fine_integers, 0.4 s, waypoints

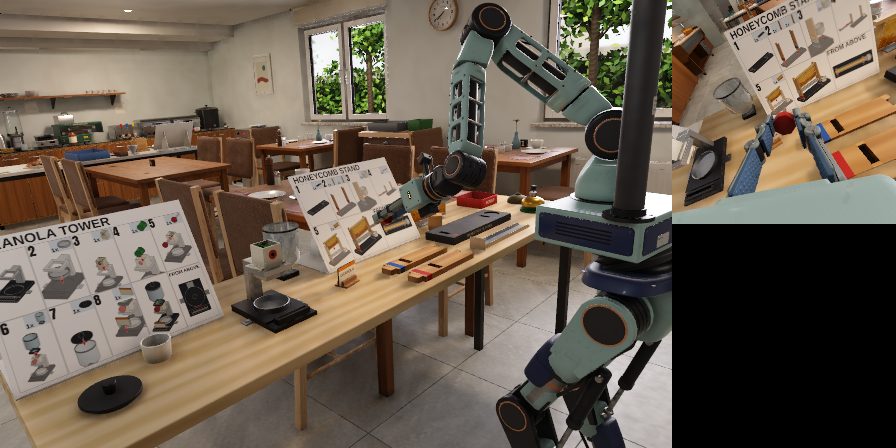R 398 344 179, 87 4 -50, 0 -100 -9, 33. Base. Camera -509 1102 490, 80 -53 -26, -57 -82 -6
39833,34426,17933,-26577,669,-15317,3342,0,0,0

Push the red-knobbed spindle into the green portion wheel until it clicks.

34542,48084,17117,-24430,-498,-18226,1835,-8,11,0
